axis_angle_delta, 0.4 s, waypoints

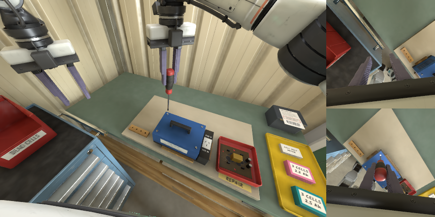R 509 39 287, -1 -1 -100, 44 -90 0, 29. L 400 350 256, 0 0 -100, 68 -74 0, 53. Base. Head 8 45. Camera 151 11 498, 70 10 -71, 14 -99 0

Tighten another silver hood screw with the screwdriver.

right position: 0.0 0.0 -1.0; rotation: 0.42 0.08 -0.90 0.1; gripper: 0.0
left position: 0.0 0.0 0.0; rotation: 0.06 0.76 -0.64 0.3; gripper: 5.3
base: 0.0 0.0 0.0
